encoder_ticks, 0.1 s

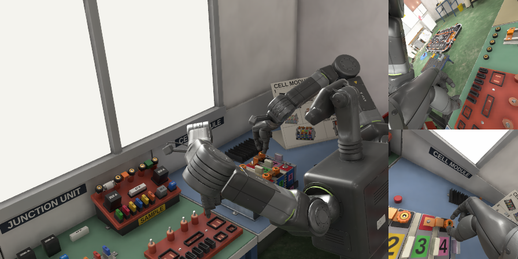R joints 145 27 -108 119 91 -85 106, 444 -80 995, -1 0 -100, 95 -33 0, 9, tips 15 29 124, 15 63 126, 6 44 74, -10 40 66, -21 39 60. L joints 165 46 -143 113 133 -115 -170, 329 332 1004, 0 0 -100, 83 -56 0, 20, tips 15 -22 124, 15 -71 126, 7 -43 74, -10 -40 66, -22 -39 59. Torso joints 174. Base. Camera -412 1020 1724, 68 -61 -41, -69 -72 -8
3694,2353,820,3403,3083,1076,3257,9,15,29,124,15,63,126,6,44,74,-10,40,66,-21,39,60,3921,2576,426,3337,3563,737,109,20,15,-22,124,15,-71,126,7,-43,74,-10,-40,66,-22,-39,59,174,0,0,2048

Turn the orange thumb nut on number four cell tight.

3651,2474,854,3447,3034,1225,2939,7,15,29,125,15,60,125,7,44,74,-11,40,66,-21,39,59,3919,2576,425,3337,3562,738,108,20,15,-22,124,15,-72,126,7,-43,74,-10,-40,66,-21,-39,59,174,0,0,2048
